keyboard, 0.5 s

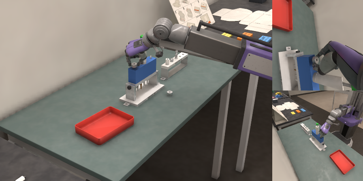R -9 648 1480, 0 88 48, -100 0 -1, 3, tips 15 31 121, 15 67 123, 7 32 75, -8 28 67, -17 30 58. Base. Camera 824, 0 47 89, 100 0 0

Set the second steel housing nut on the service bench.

> d23 r23 s15 q5 x3 thumb 1 0 0 middle 0 0 -3 ring 0 0 -1 little 1 1 -1
